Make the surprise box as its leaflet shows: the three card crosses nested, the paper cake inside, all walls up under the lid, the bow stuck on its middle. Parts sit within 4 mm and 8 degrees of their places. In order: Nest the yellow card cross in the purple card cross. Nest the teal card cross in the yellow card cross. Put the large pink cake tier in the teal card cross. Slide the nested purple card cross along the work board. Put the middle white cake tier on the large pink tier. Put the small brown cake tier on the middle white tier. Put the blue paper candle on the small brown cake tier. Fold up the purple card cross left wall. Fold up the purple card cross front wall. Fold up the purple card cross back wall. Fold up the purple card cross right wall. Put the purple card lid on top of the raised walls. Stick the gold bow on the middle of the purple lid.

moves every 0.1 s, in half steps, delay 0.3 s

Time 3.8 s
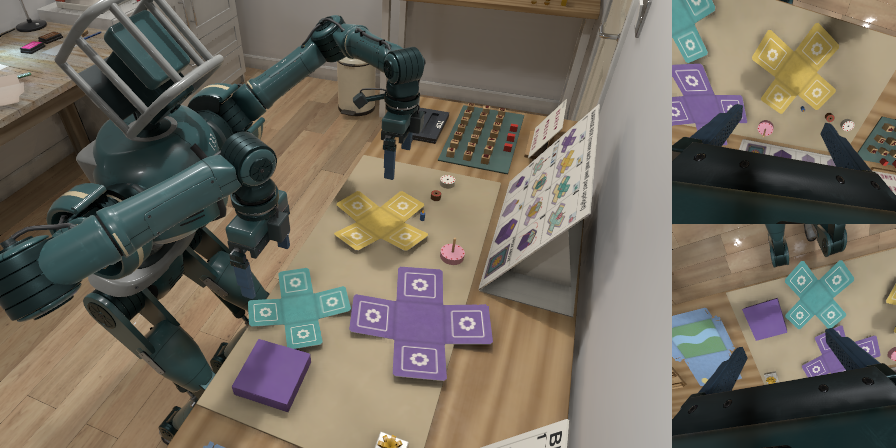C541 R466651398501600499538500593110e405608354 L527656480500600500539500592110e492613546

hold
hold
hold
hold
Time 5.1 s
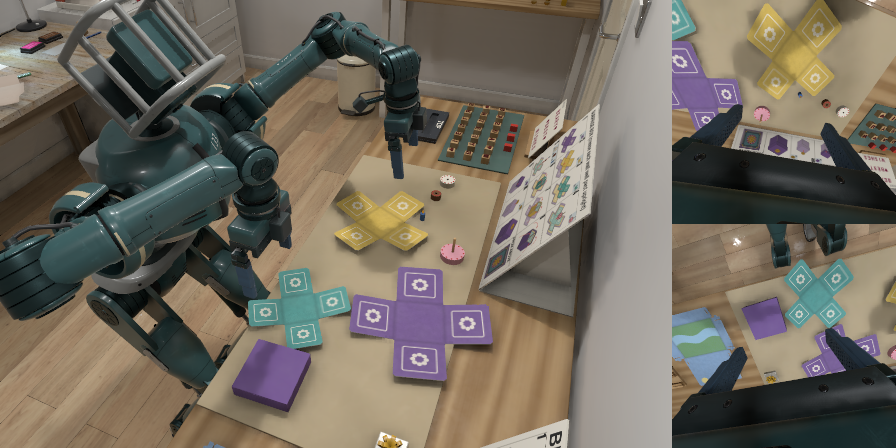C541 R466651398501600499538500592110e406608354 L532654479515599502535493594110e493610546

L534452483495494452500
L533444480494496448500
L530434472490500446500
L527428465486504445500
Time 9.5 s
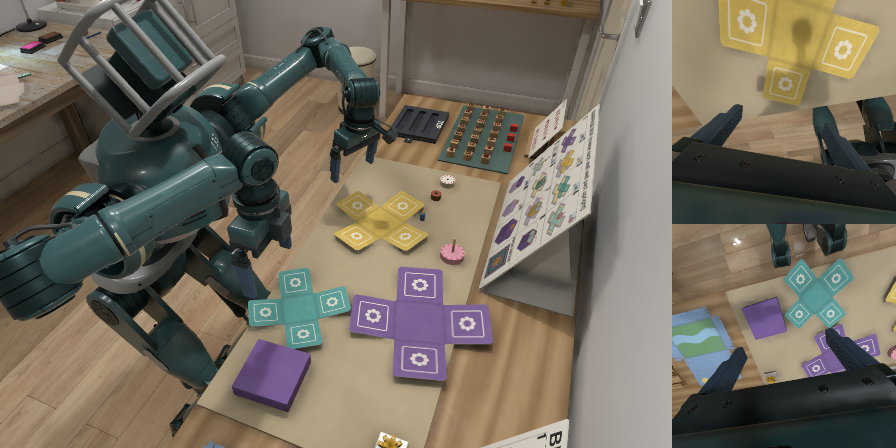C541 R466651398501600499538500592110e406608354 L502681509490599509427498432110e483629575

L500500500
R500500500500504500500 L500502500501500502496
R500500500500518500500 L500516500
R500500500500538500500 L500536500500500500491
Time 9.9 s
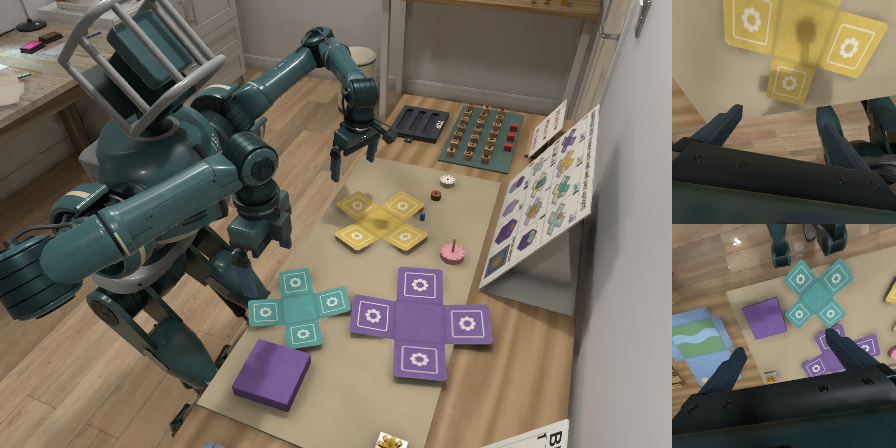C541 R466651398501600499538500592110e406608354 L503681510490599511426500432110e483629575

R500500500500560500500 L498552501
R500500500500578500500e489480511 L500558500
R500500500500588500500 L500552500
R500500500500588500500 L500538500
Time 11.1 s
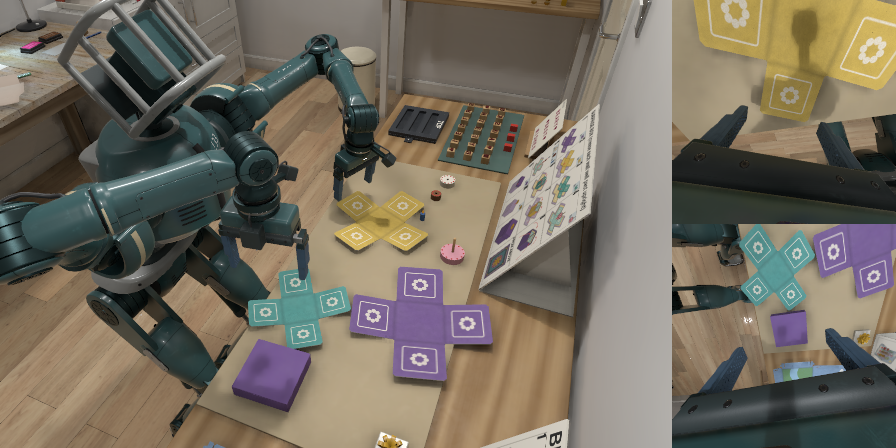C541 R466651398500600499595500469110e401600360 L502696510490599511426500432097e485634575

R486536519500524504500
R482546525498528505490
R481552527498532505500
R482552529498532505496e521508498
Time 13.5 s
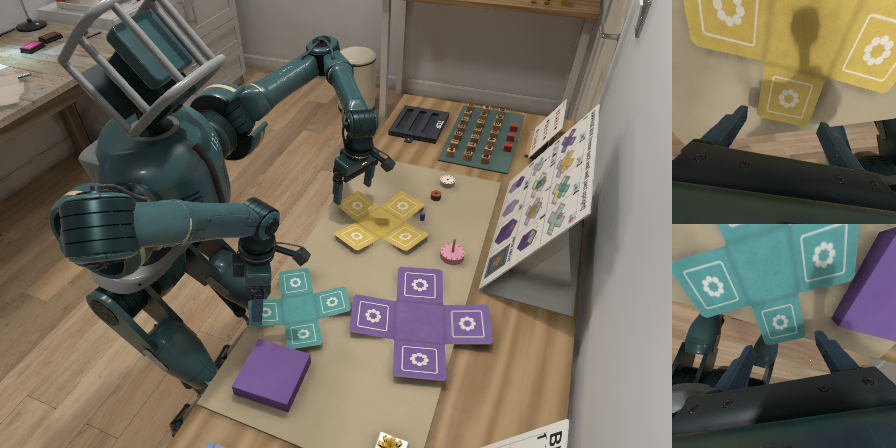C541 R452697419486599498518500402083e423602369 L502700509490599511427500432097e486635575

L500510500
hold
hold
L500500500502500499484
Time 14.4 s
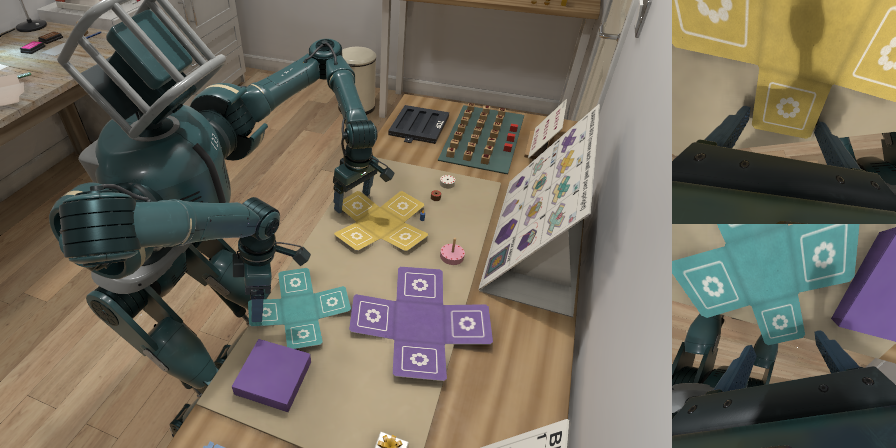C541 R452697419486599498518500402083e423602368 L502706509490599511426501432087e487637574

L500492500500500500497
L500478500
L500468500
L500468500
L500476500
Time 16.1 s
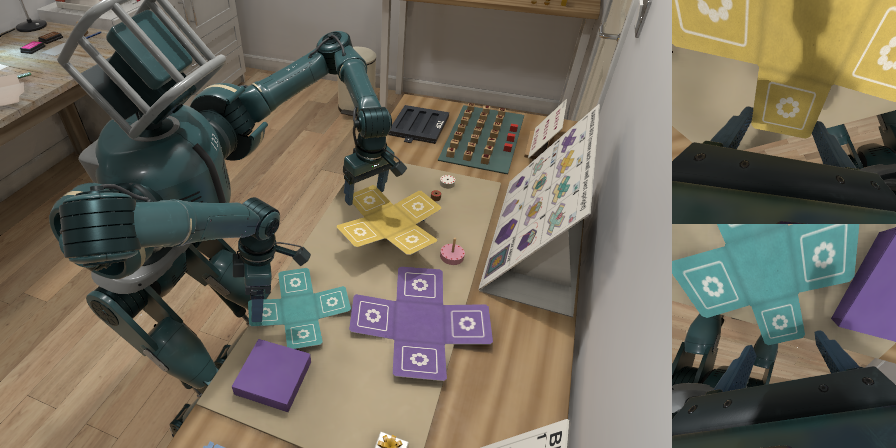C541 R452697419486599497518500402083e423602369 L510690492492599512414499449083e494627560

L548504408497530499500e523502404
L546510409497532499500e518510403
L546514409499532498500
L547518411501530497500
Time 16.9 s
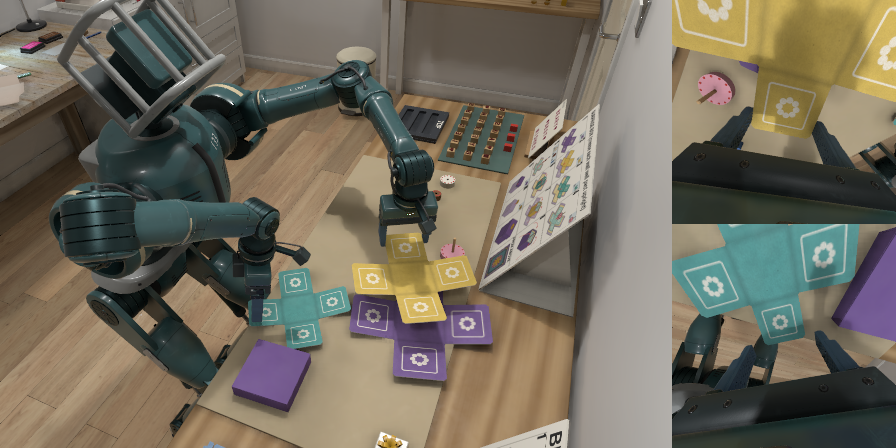C541 R452697419486599497518500402083e423602369 L530692452499599514400499494083e504628517

L517538473499510498500
L510522492
L504508498
hold
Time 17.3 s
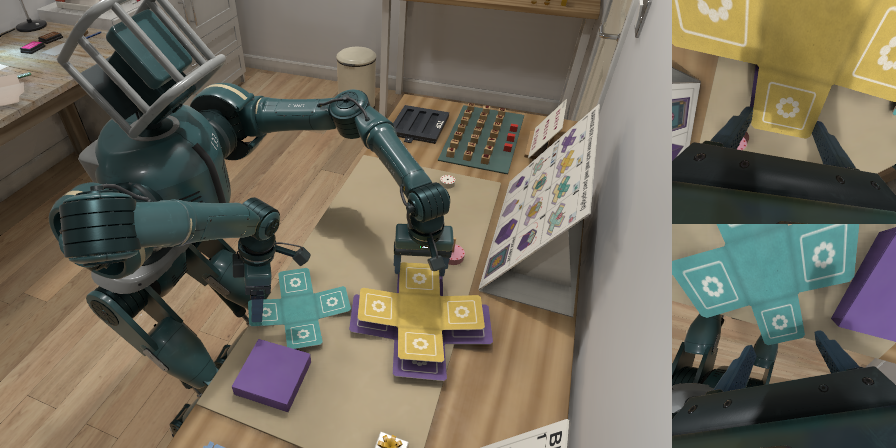C541 R452697419486599498518500402083e423602369 L537700439501599515401499511083e503636499

hold
L500504500502500499500
L497508499504500498500
L496510500
L497512499
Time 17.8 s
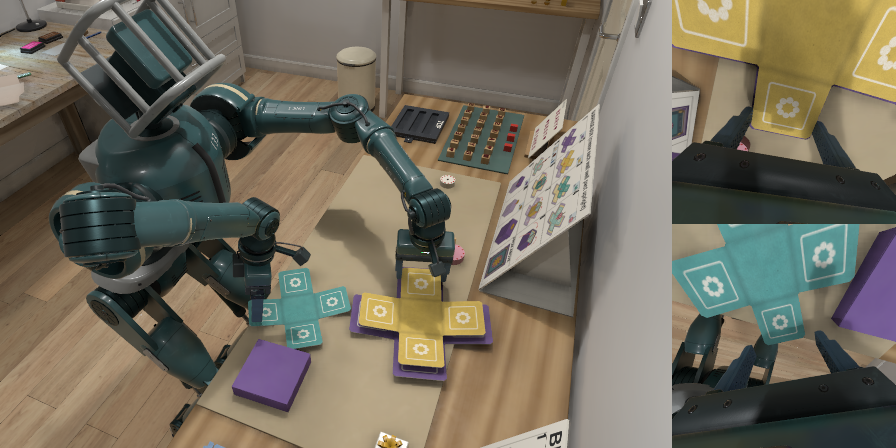C541 R452697419486599498518500402083e423602369 L538702438502599514401500512083e503638497

L500510500
L500506500501500502513
hold
hold
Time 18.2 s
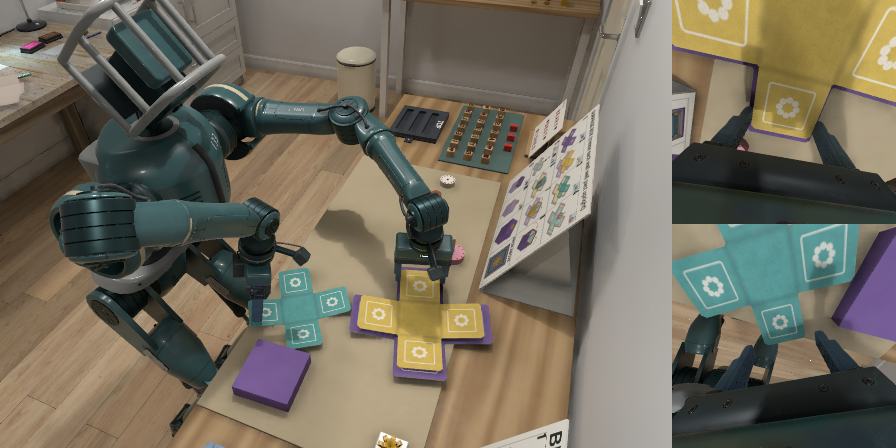C541 R452697419486599498518500402083e423602369 L537704438502599516401501512083e502639496

hold
hold
hold
L504480505497498499500
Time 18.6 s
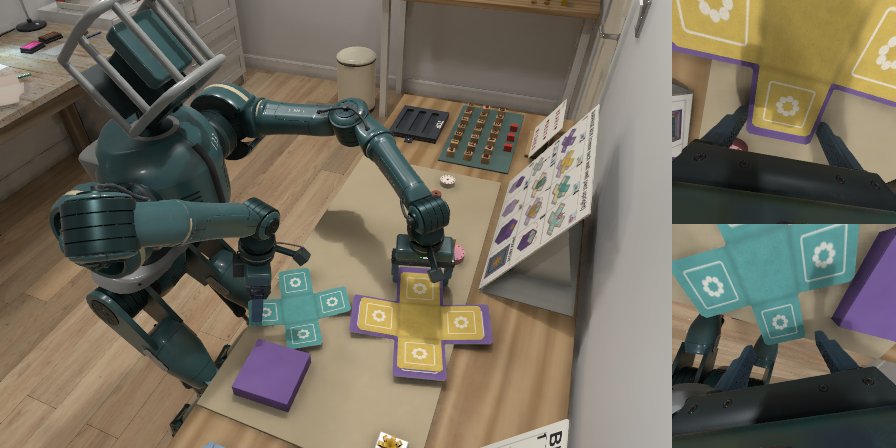C541 R452697419486599498518500402083e423602369 L537705438502599516401500512096e502639496

L514460512493496499492
L529446529485490500500
R501502502 L545444544478486499489
R501514502 L555452553473482498500
R498528501 L558458556471482499491
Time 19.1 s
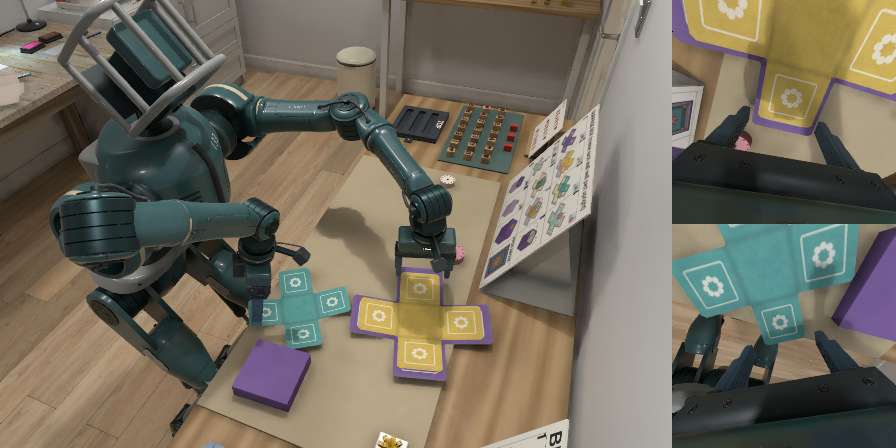C541 R452697419486599498518500402083e423602368 L539699440502599512400501510088e503637498

R498536501500498500500e522524495 L557472554472482501500
R498536501e523536488 L554482551475482502500
R500528500e518528492 L540502539481488501500
R500520500e513514499 L523516525487492501500
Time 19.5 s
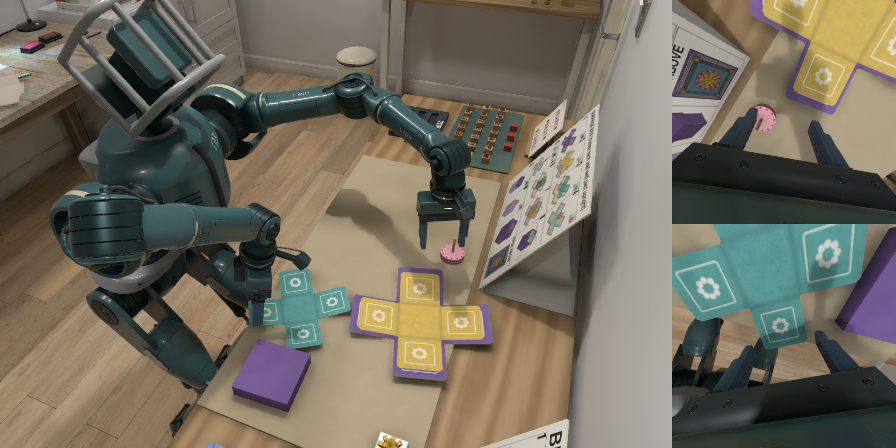C541 R452701419485599498518500402083e425603369 L551689451502600492400502496071e506633515

R500510500 L512516512
hold
R500500500
R500500500500500500484
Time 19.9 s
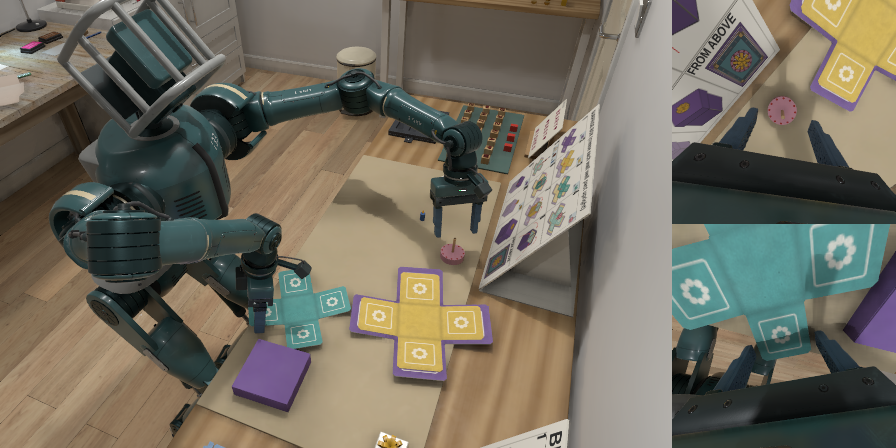C541 R452706419486599497519500402083e429608367 L558690459502598480401500487071e507636525

hold
hold
hold
R500498500
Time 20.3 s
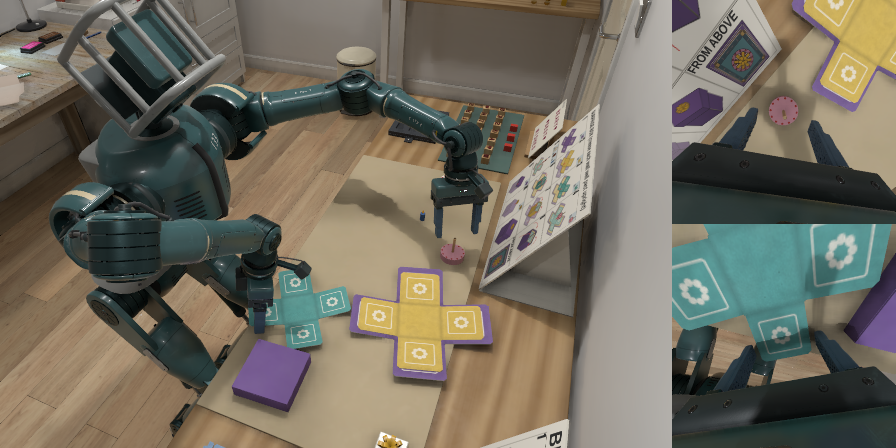C541 R452706419486599498519500402078e429608367 L559690459502598480401500487071e507636526

R500484500
R500472500
R500468500
R500472500
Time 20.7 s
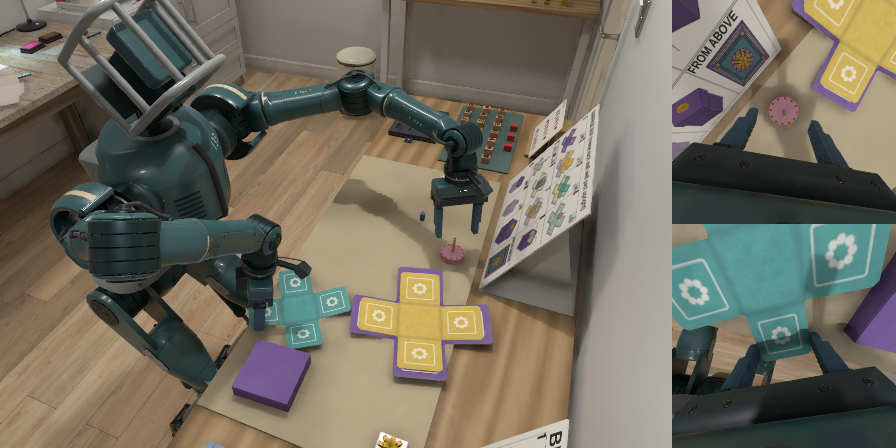C541 R452706419485599498519500402069e429608367 L559690459503598480401500487071e507636526

R500484500
R500494500
hold
hold
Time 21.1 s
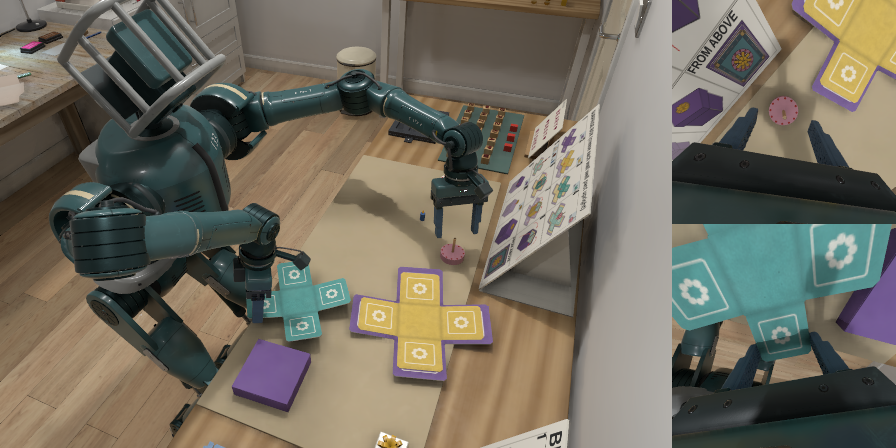C541 R452700419486599497519500402069e425606366 L559690459503598480401500487071e507636526

R517488499500502500500
R539476499500506500500
R566476496500510500500
R585484495500512500500
R597490494500514500500
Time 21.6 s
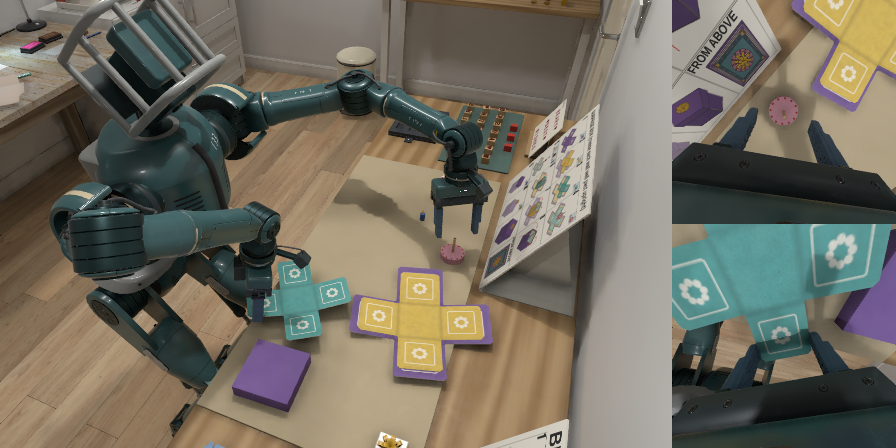C541 R453698419486599498518500402069e425606366 L559690459503598480401500487071e507636526

R602494494500514500500e548518532
R604500495500514500500e550520537
R604504493500516500500
R604508493499516498500
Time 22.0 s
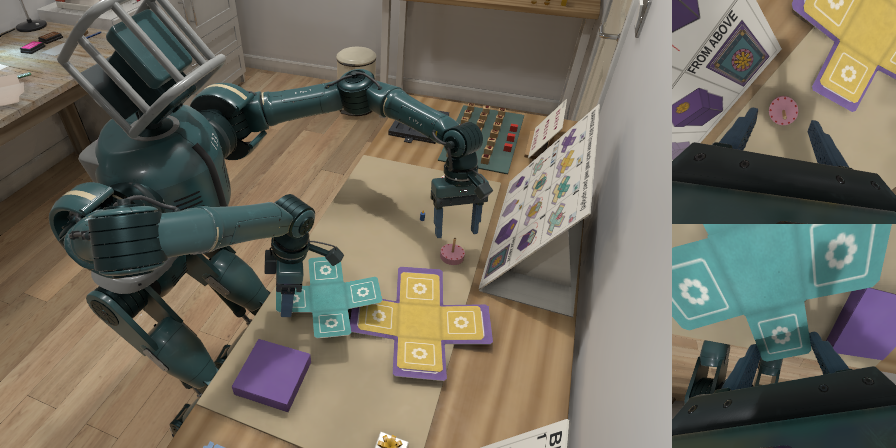C541 R470694418485599499509500400069e431608369 L559690459503598480401500487071e507636526

R602512494499514498500
R598520496499514498500
R589524495499512498500
R566528496497510499500
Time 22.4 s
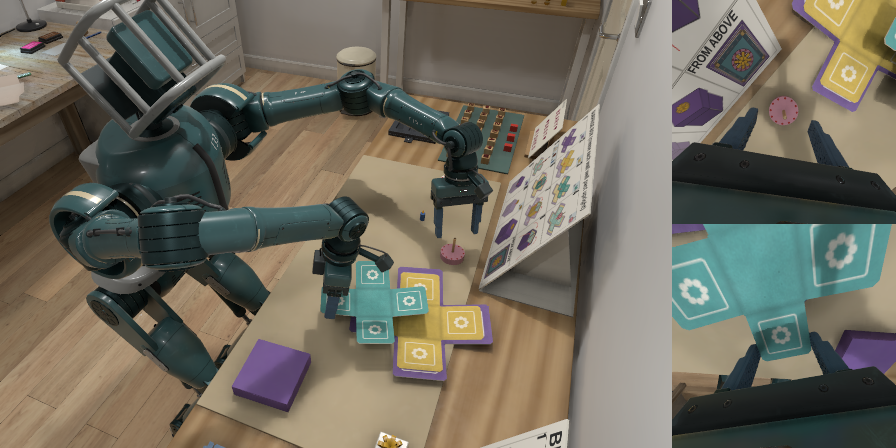C541 R493695417484599501498501400069e442614377 L559690459503598480401500487071e507637526

R540528498
R519518499499502498500
hold
hold
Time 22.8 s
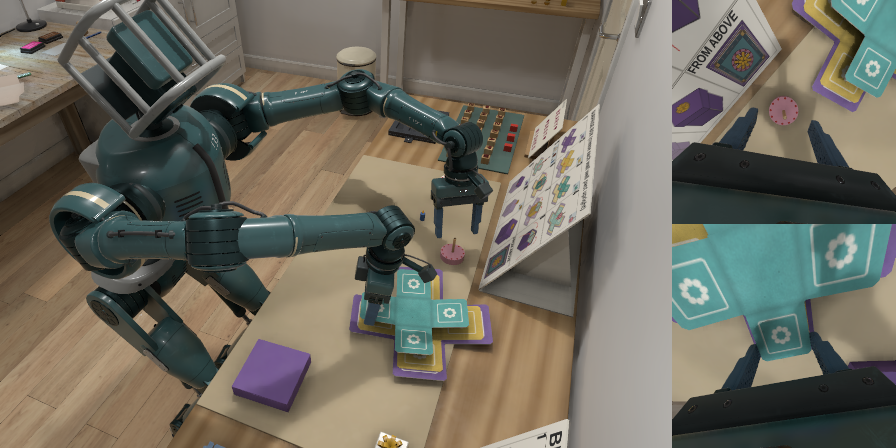C541 R511699416484599502489500401069e453625387 L559690459503598480401500487071e507637526

hold
R500506500500500500500
R500512500501500502500
R500514500
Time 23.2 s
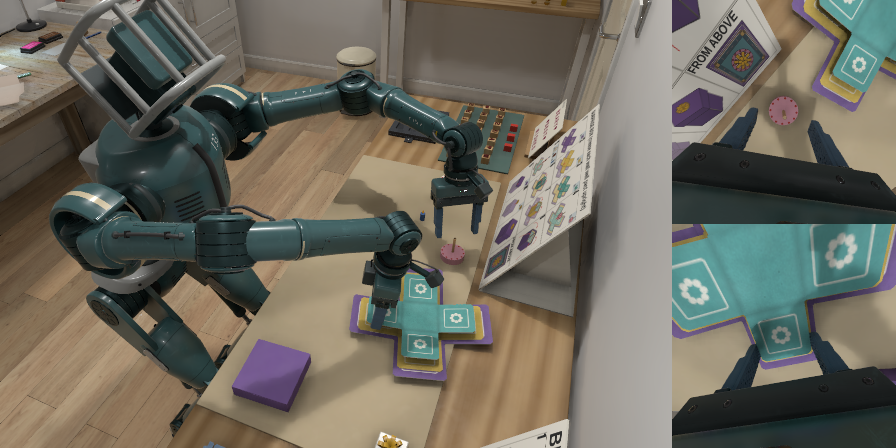C541 R513702416485599502488500401069e454627388 L559690459503598480401500487071e507637526

R500512500
R500508500
R500506500500500500513
hold
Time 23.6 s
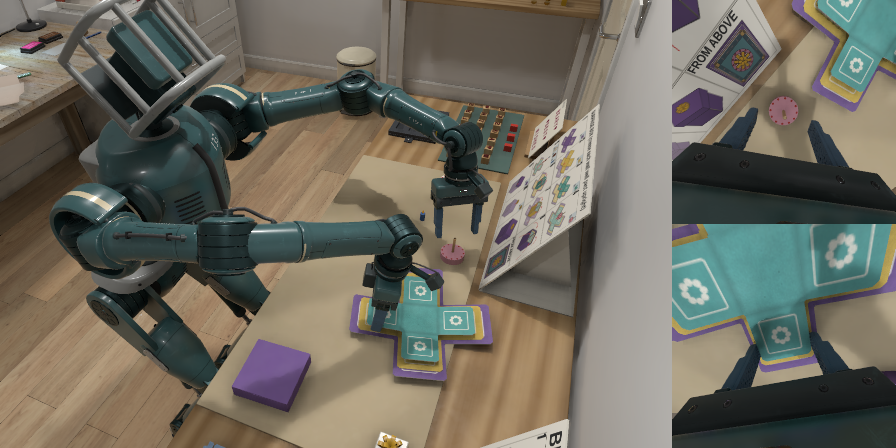C541 R513704416484599502488500401069e455628388 L559690459503598480401500487071e507637526

hold
hold
hold
hold
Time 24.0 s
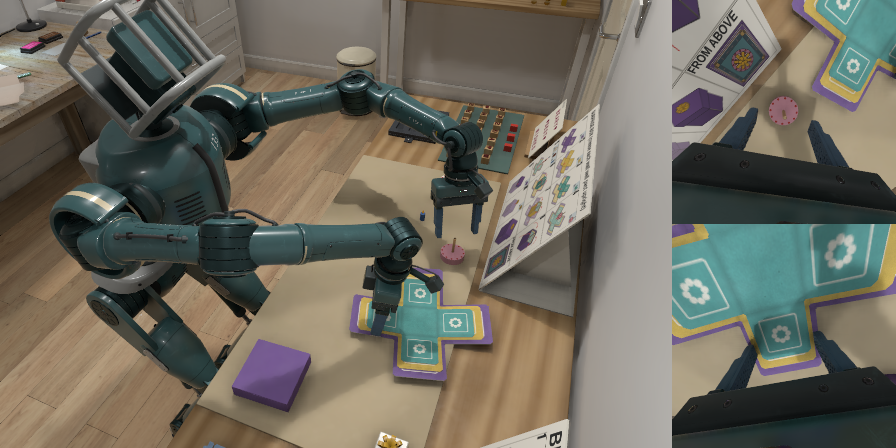C541 R513705416484599502488500401082e455629388 L559690459503598480401500487071e507637526

R494478496
R486454486500500500509 L500502500
R469436472 L497516499
R452432457500500500513e450440454 L497532499
R441432447 L499544498
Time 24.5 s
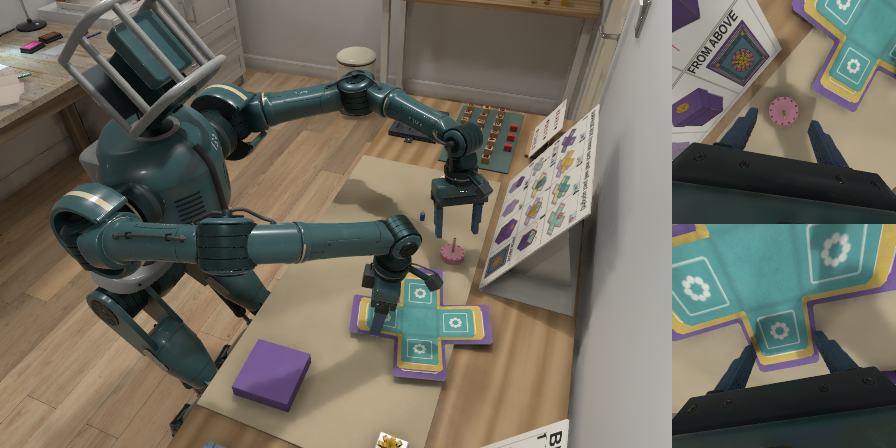C541 R512702416484599502488500401082e455628388 L559690459502598480401500487071e507637526

R434436441500500500512 L499548498
R433446439 L499548498
R434458441 L498542501
R448484453 L500534500
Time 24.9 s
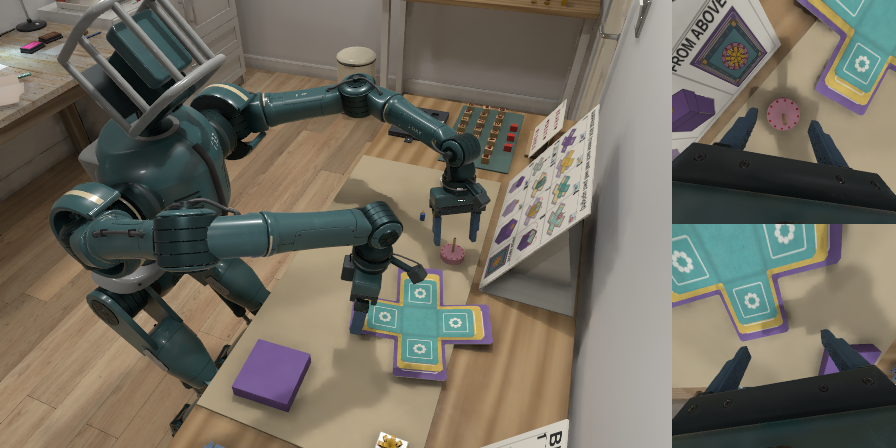C541 R502687406485599502488500401102e445616378 L558698459502598480401500487071e507639526

R465504469e467512462 L500524500
R483510485e485518476 L500512500
R494504496500500500500
R500500500
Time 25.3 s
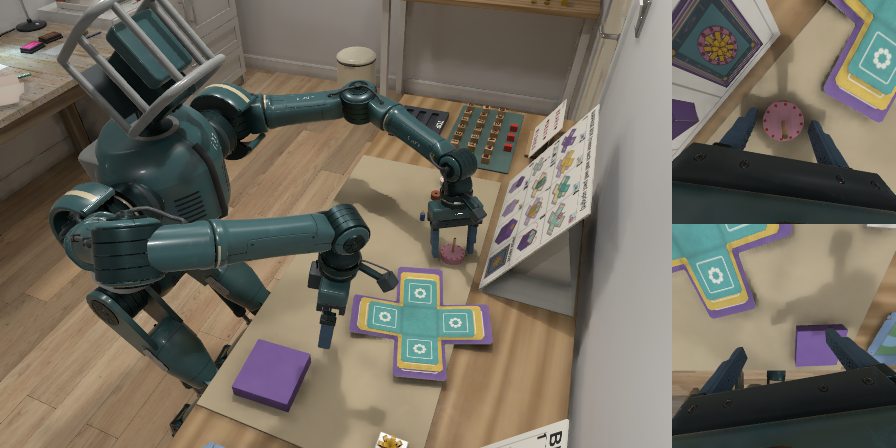C541 R489681395485599502488500401110e430610367 L558706458502598480401500487071e508643526

L500500500500500500480
hold
L500500500
hold
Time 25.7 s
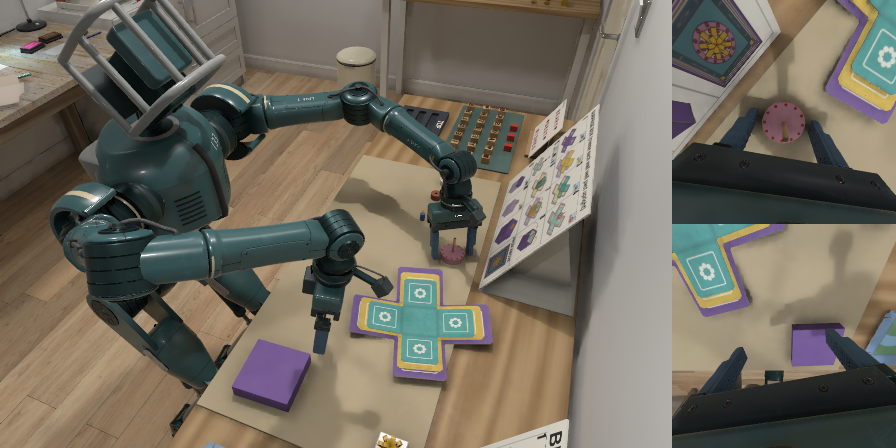C541 R488682393485599502488500401110e428612363 L558707458503598480401500487071e508644526

L500496500
L500484500e499486498
L500472500
L501468497
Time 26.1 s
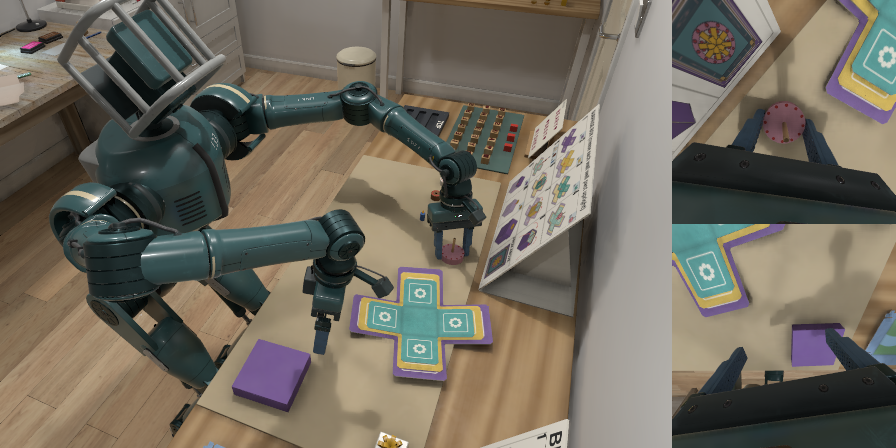C541 R488682393485599502488500401110e428613364 L558707458503598480401500487053e508644526

L500472500
L500482500
hold
hold
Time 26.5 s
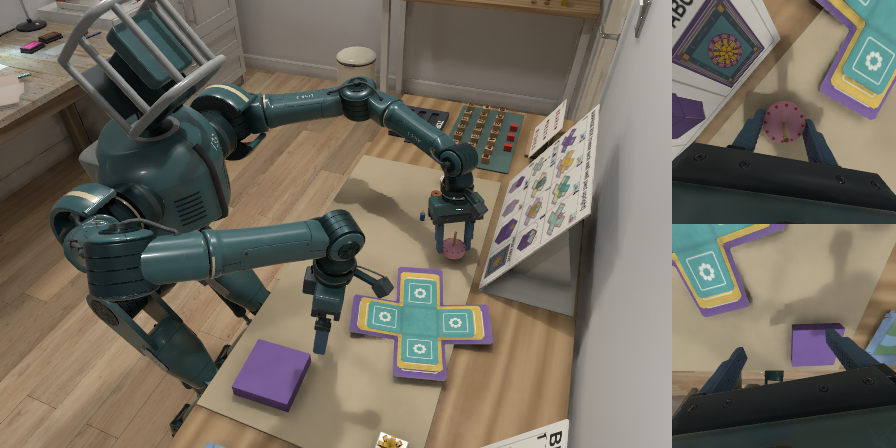C541 R488682393485599502488500401110e428613364 L558701458503598480401500487053e507641526

hold
L492486486500498500500
L482474467500494500500
L468472440500490500500
L460482419500488500500
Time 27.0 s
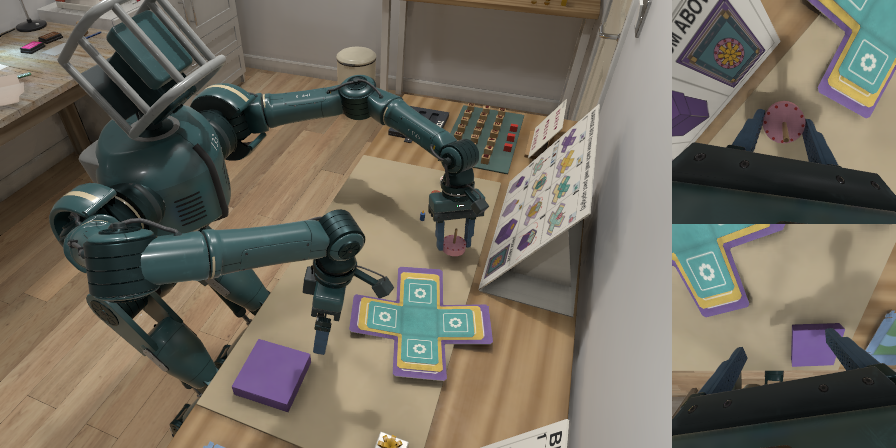C541 R488682393485599502488500401110e428613364 L558700458503598480401500487053e507640526

L452492407500486500500
L451498404500484500500
L452504405500484500500
L452510407500486500500
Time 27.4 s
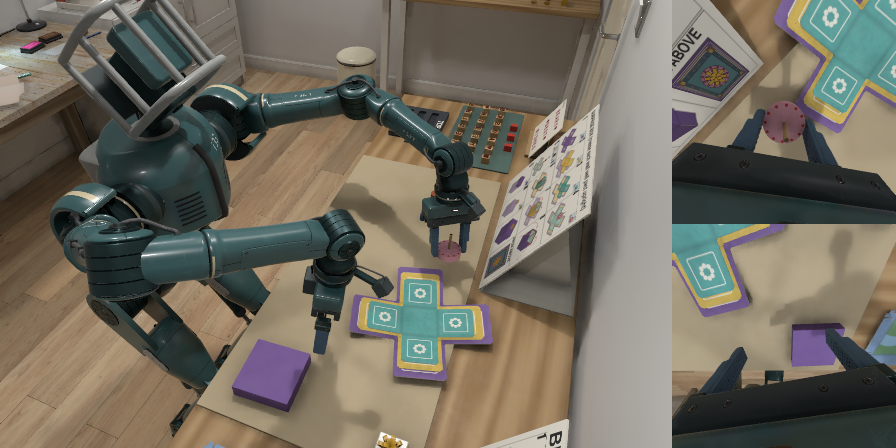C541 R488682393485599502488500401110e428613364 L552695447504598480402500481053e507637519

L454518411499486498500
L457524418499486498500e480508431
L468530440498490501500e482510447
L480530463498494501500
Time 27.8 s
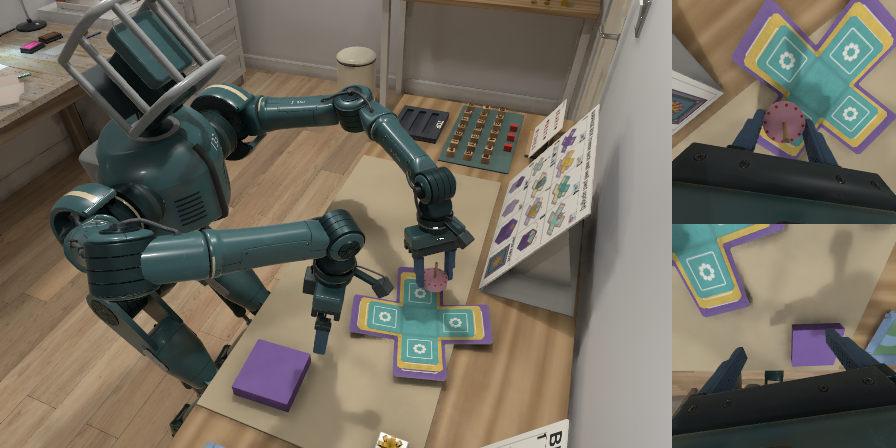C541 R488682393485599502488500401110e428613364 L541696426506598481405500470053e504637503

R500500500 L494518485
L498506496
hold
hold
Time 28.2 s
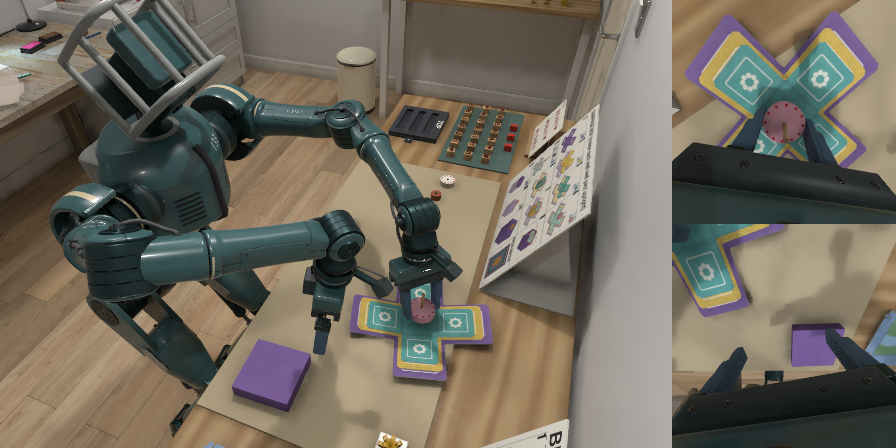C541 R488682393485599502488500401110e428613364 L534702413507598481408500462053e501639492

L500506500
L501512502
L501516502
L500514500
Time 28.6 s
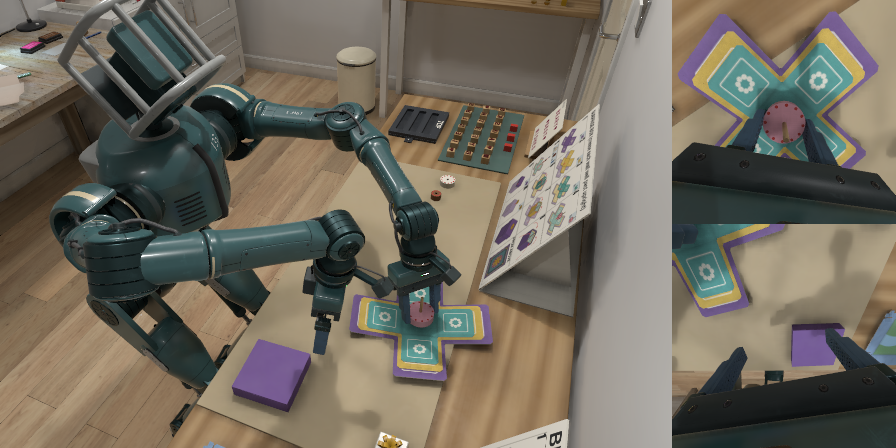C541 R488682393485599502488500401110e428613364 L534703412507598481408500462053e500640491

L500508500
L500504500500500500513
hold
hold
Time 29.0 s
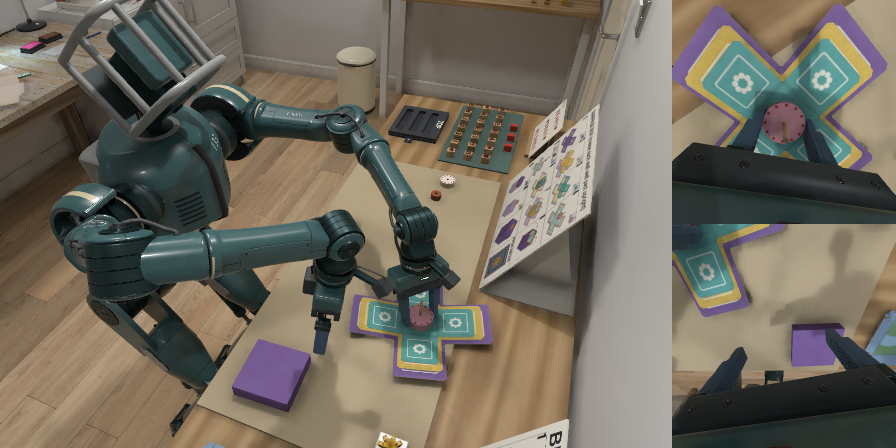C541 R488682393485599502488500401110e428613364 L534706412507598481408500462053e501641491

hold
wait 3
L500476500
R502502504 L500450500500500500491
R512506519 L503424507
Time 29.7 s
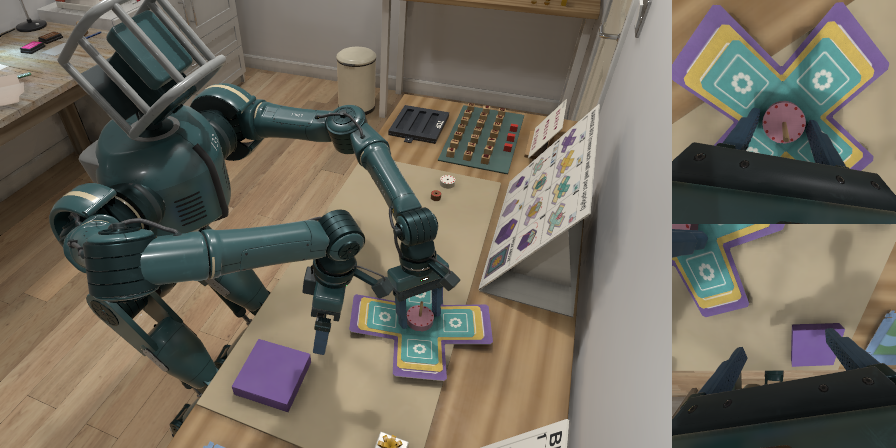C541 R488682393485599502488500401110e428613364 L534706412507598481408500462066e501641491

R530514540 L507416521
R545524561 L515430552497500499500
R553534575 L524458583495500498500
R555544579 L529478601495500498500
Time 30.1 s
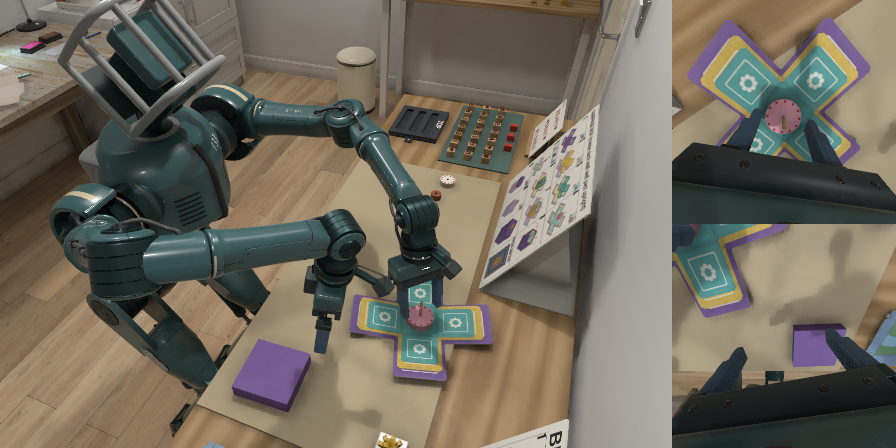C541 R489682395485599502488500401110e430613365 L534696413508598481408500462057e500637492

R552550572 L530488602496500500500
R536548550 L527494601496500500500
R521542528e527518528 L528498603495500498500
R509524511 L528502603495500498500
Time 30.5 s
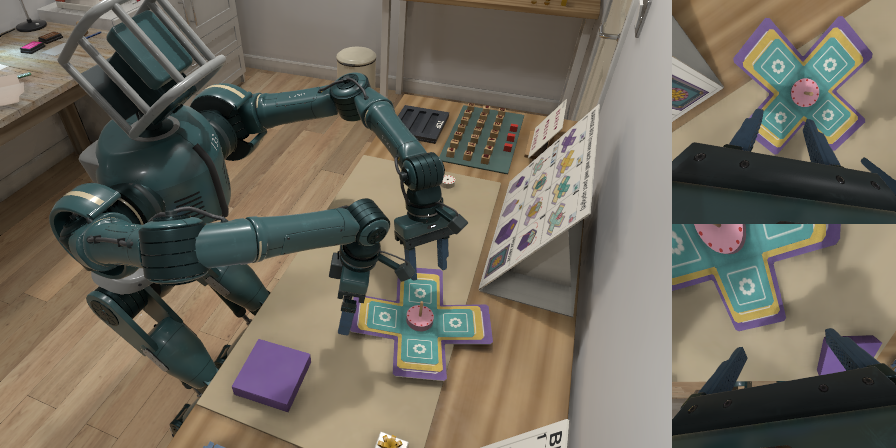C541 R500689410485599502488500401110e443618375 L539685429509597478408500462057e504630510

L528504603496500500500
L529506601496500500500
L529506601495500498500e481510579
L527508601495500498500
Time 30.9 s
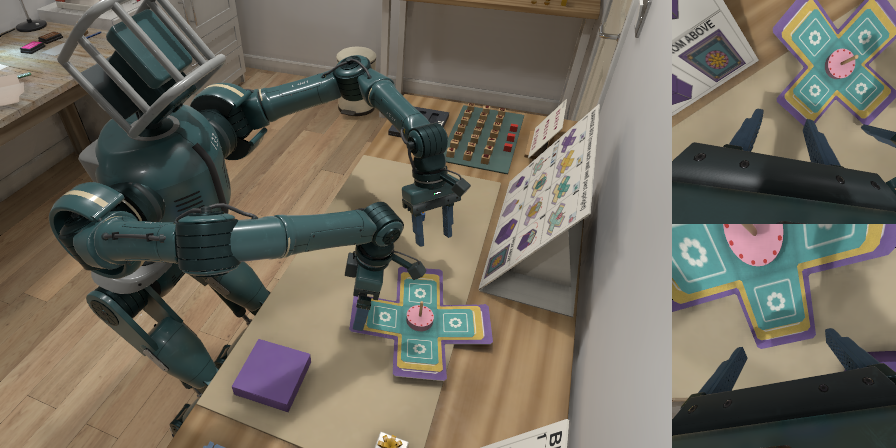C541 R505698418485599502488500401110e450622382 L545685451511596474408500462057e505630532

L528510603
L528512603497500499500
L528512603495500498500
L527514601495500498500
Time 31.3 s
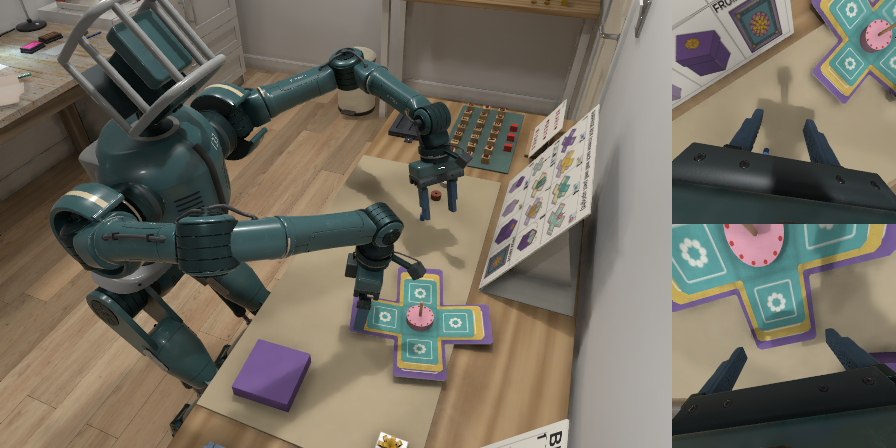C541 R505698418485599502488500401110e450622382 L551686473512595470408500462057e501633551

L530516602495500498500
L529518601495500498500
L527520601495500498500e474514537
L527522595e480510526
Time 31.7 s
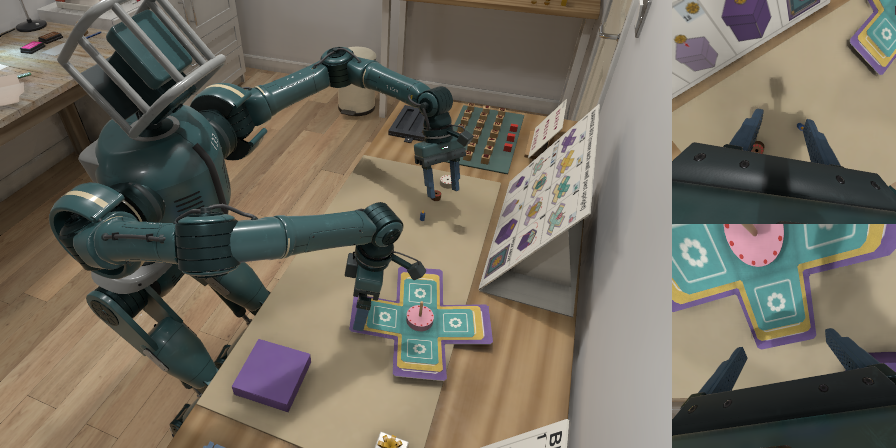C541 R505698418485599502488500401110e450622382 L558688496514593467408500462057e494638565

L526524589497500497500e486512519
L518528568
L513524547497500499500
L507514521
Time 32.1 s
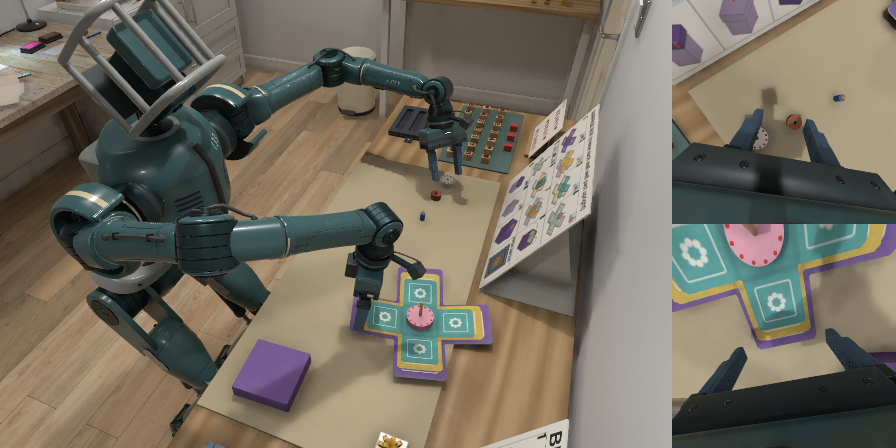C541 R505698418485599502488500401110e450622382 L564693517515592463407500462057e489642573

hold
hold
hold
hold
